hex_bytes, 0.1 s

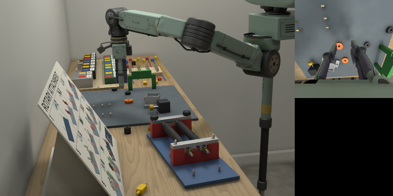R -120 386 1549, -1 100 0, -3 0 100, 40. Base. Camera 483, -1 29 96, 100 5 0

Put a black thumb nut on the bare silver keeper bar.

81D8C8809805800714AA6800800800
